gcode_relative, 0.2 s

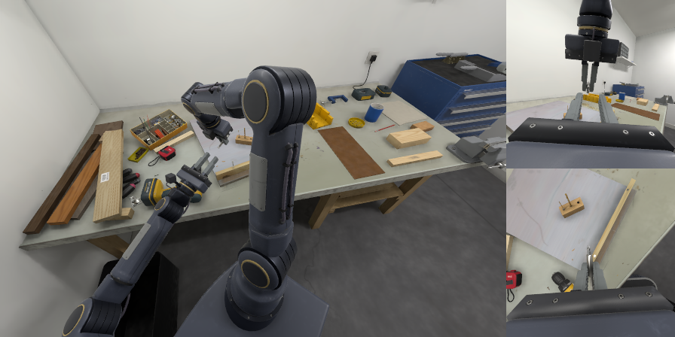R 415 -477 233, 2 -36 -93, -100 -2 -1, 9. L 409 -389 215, 0 -97 26, -100 0 -1, 30. Camera 15 -68 707, 36 -55 -75, -84 -55 0

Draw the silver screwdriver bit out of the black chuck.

T1 G91 G1 X-5.0 Y21.5 Z-1.4 A-0.6 B0.1 C-0.6 S0.0
T2 G91 G1 X-0.6 Y-11.8 Z2.8
